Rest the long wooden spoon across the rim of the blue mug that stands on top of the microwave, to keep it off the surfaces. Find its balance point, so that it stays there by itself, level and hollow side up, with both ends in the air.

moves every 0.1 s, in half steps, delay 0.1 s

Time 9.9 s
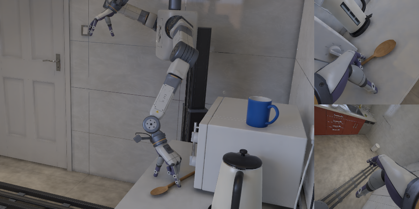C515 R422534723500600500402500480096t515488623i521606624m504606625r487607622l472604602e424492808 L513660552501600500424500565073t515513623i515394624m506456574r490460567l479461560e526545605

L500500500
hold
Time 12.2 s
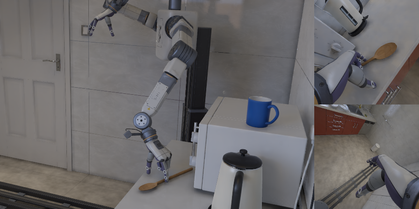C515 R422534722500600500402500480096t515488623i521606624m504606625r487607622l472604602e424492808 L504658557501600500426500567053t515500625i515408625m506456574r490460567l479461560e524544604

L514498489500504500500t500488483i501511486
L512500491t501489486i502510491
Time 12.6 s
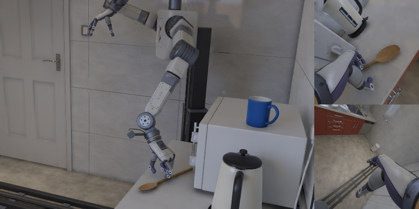C515 R422534722500600500402500480096t515488623i521606624m504606625r487607622l472604602e424492808 L507658555500600501427500568030t516485609i516425608m506456574r490460567l479461560e526543604

L511500493500502500500t500495499i500504500
L510500491500502500500
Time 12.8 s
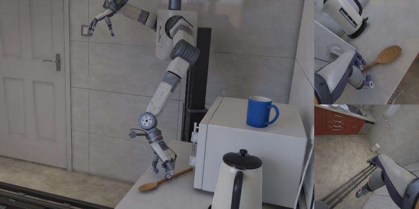C515 R422534722500600500402500480096t515488623i521606624m504606625r487607622l472604602e424492808 L508658554500600500428500569021t517479607i517430608m506456574r490460567l479461560e526543604

L508500492
L509500494500502500500t501500500
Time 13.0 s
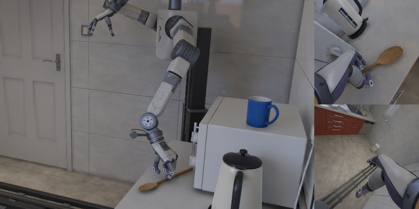C515 R422534722500600500402500480096t515488623i521606624m504606625r487607622l472604602e424492808 L509658553500600500428500570019t516477606i517431608m506456574r490460567l479461560e527543604

L507500496t501499500
L507500496500502500500t500501500i500501500
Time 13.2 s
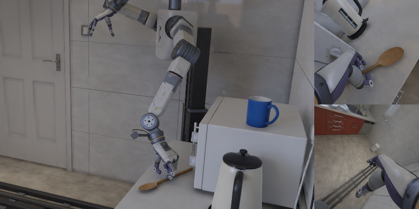C515 R422534722500600500402500480096t515488623i521606624m504606625r487607622l472604602e424492808 L510658552500600500429500570019t516477606i517431608m506456574r490460567l479461560e527543604

L505500497t500498499i501504499m500500499r500499499l500500499
L505500497t500498500i500501500m500501500
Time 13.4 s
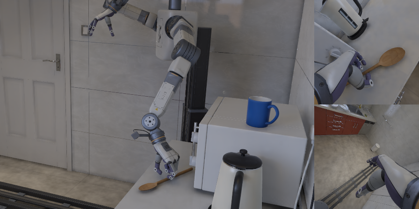C515 R422534722500600500402500480096t515488623i521606624m504606625r487607622l472604602e424492808 L511658552500600500429500571018t517477606i517431608m506456574r490460567l479461560e527542604

L503500497t500497499i500502499
Lt500499501i499498501m500500501
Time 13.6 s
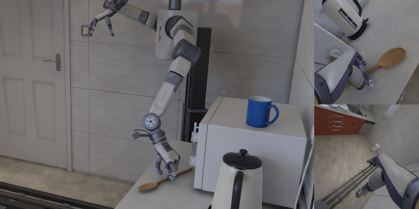C515 R422534722500600500402500480096t515488623i521606624m504606625r487607622l472604602e424492808 L511658552500600500429500571016t517475606i518433607m506456574r490460566l479461559e527542604

Ll500500501
hold
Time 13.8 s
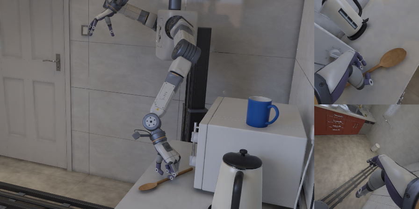C515 R422534722500600500402500480096t515488623i521606624m504606625r487607622l472604602e424492808 L512658552500600500429500571015t517474606i517433608m506457574r490459566l479461559e528542604

hold
L500502500500502500500
L500508502
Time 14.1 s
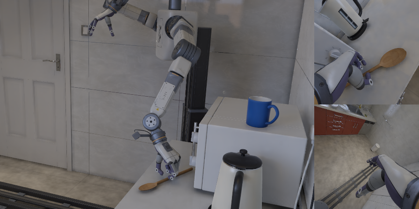C515 R422534722500600500402500480096t515488623i521606624m504606625r487607622l472604602e424492808 L512658552500600500430500571015t517474607i517432608m506456575r490459566l479461560e528542604

L499512502
L497512503
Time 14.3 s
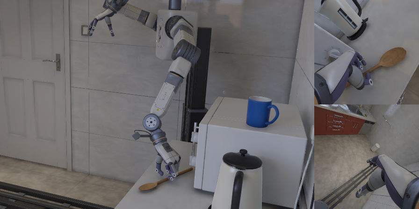C515 R422534722500600500402500480096t515488623i521606624m504606625r487607622l472604602e424492808 L512659552500600500430500572015t517474607i517432608m506456575r490459566l479461560e527543604

L497510503
L499510502
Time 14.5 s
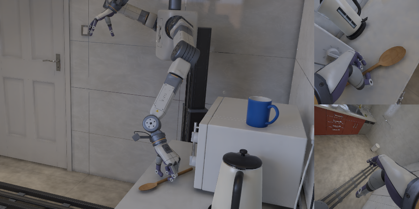C515 R422534722500600500402500480096t515488623i521606624m504606625r487607622l472604602e424492808 L512660552500600500430500571015t517474607i517432608m506456575r490459566l479461560e527544604

L498510500
L500510500
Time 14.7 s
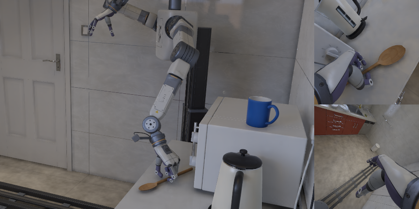C515 R422534722500600500402500480096t515488623i521606624m504606625r487607622l472604602e424492808 L511661552500600500430500571015t517474607i517432608m506456575r490459566l479461560e526545604

L500510500
L500510500
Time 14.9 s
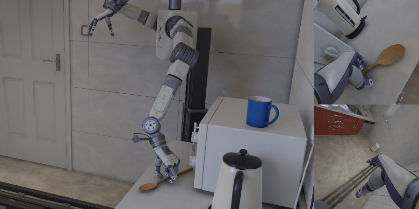C515 R422534722500600500402500480096t515488623i521606624m504606625r487607622l472604602e424492808 L511662552500600500430500571015t517474607i517432608m506456575r490459566l479461560e526546605

L500510500
L500510500
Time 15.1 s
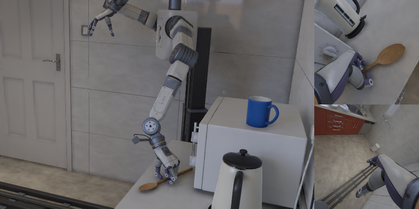C515 R422534722500600500402500480096t515488623i521606624m504606625r487607622l472604602e424492808 L511663552500600500430500572015t517474607i517432608m506456575r490459566l479461560e525547605

L500510500
L500500500i500499500
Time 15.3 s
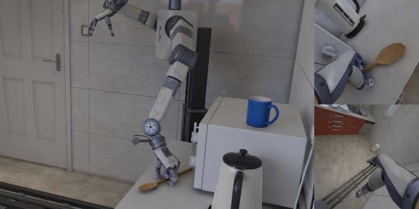C515 R422534722500600500402500480096t515488623i521606624m504606625r487607622l472604602e424492808 L511664552500600500430500571015t517474607i517432607m506456575r490459566l479461560e525548605

hold
hold
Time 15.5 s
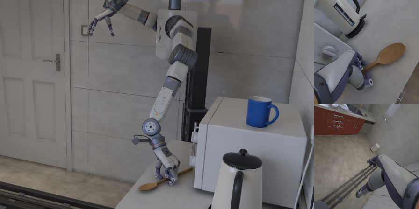C515 R422534723500600500402500480096t515488623i521606624m504606625r487607622l472604602e424492808 L511663552500600500430500572016t517474607i517432608m506456575r490459566l479461560e525548605

hold
hold
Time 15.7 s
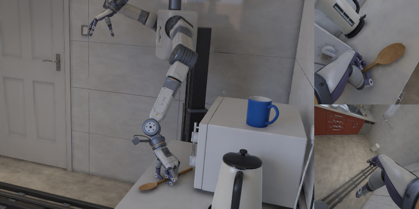C515 R422534722500600500402500480096t515488623i521606624m504606625r487607622l472604602e424492808 L511664552500600500430500572016t517474607i517432607m506456575r490459566l479461560e525547605

hold
Lt501495500i501505501
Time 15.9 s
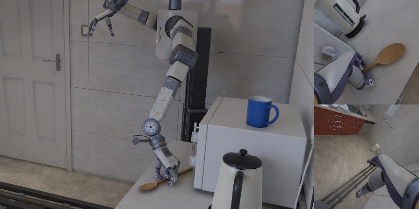C515 R422534722500600500402500480096t515488623i521606624m504606625r487607622l472604602e424492808 L511664552500600500430500572016t517474607i517431607m506456575r490459566l479461560e525547605

L500500500
Li500505500
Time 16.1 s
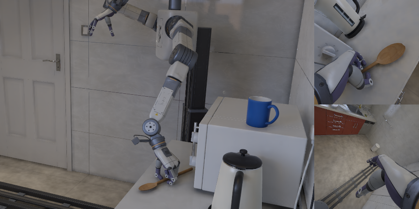C515 R422534722500600500402500480096t515488623i521606624m504606625r487607622l472604602e424492808 L511663552500600500430500571012t517472607i518433608m506456575r490459566l479461560e525547605

Li500505500
Li500505500
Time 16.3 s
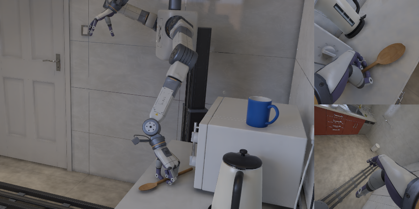C515 R422534722500600500402500480096t515488623i521606624m504606625r487607622l472604602e424492808 L511663552500600500430500571009t518470607i518436608m506456575r490459566l479461560e525547605

Lt500499500i501505500
Lt500497500i501505500
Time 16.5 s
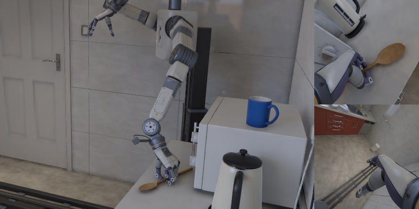C515 R422534722500600500402500480096t515488623i521606624m504606625r487607622l472604602e424492808 L511663552500600500430500571006t518469607i518439608m506456575r490459566l479461560e525547605

Lt500496500i501505500
Li500505500
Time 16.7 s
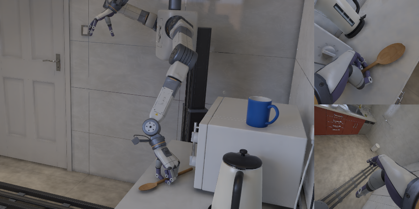C515 R422534722500600500402500480096t515488623i521606624m504606625r487607622l472604602e424492808 L511663552500600500430500571003t518468607i519442608m506456575r490459566l479461560e525547605

Lt500500499i500501499
Lt500499498i500502498m500500499l500500499
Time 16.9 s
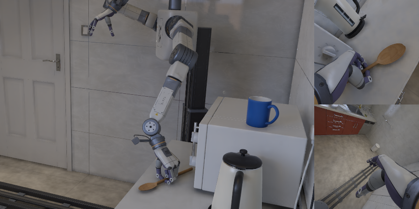C515 R422534722500600500402500480096t515488623i521606624m504606625r487607622l472604602e424492808 L511663552500600500430500571002t518467607i519444609m506456575r490459566l479461560e525547605

Lt500497497i501503497m500500497r500500497l501500497
L500498500t500497498
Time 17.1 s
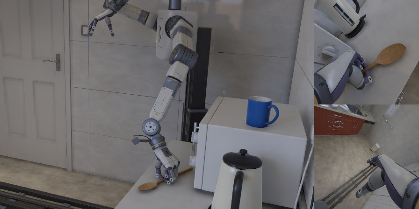C515 R422534722500600500402500480096t515488623i521606624m504606625r487607622l472604602e424492808 L511664552500600500430500572002t518467606i519444608m506456574r490459566l479461559e525547605

L500492500t500497499i501504499m500500497r500500497l501500497
L500482500m500500497r500500497l500500497
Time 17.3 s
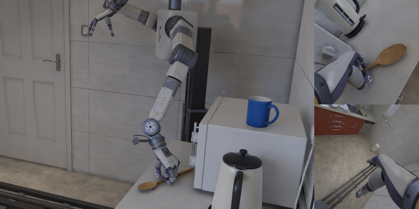C515 R422534722500600500402500480096t515488623i521606624m504606625r487607622l472604602e424492808 L511663552500600500430500572001t518466605i519444607m506456572r490459563l479461557e525547605

L496472501m500500497
L491464504i500504498m500500497r500500497l500500498
